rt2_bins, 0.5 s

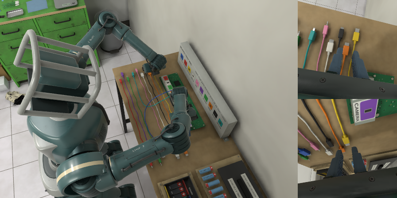R 488 -75 58, 1 -55 -84, 100 1 0, 21. L 467 357 57, 0 54 -84, 100 -1 0, 22. Base. Camera 155 -513 1112, 19 53 -82, 94 -33 0

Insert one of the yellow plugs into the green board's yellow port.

0 128 127 123 123 129 128 207 128 130 122 133 127 128 205 128 128 128
